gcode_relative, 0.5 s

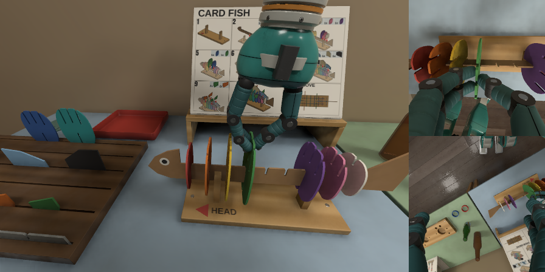R 316 -196 485, 0 0 -100, 0 100 0, 126, tips 0 -75 146, 12 74 147, -12 74 147. L 409 96 141, -2 8 -100, 41 -91 -8, 0, tips 0 8 146, 12 -8 147, -12 -8 147. Base. Head 32 32. Camera 184 47 283, 72 44 -53, 52 -85 0

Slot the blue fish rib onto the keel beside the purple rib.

T2 G91 G1 X0.0 Y0.0 Z0.0 A0.0 B0.0 C0.0 S10.1
T2 M100 (thumb) 0.0 5.9 0.6
T2 M100 (index) 0.0 -3.8 0.4
T2 M100 (middle) 0.0 -4.7 0.4
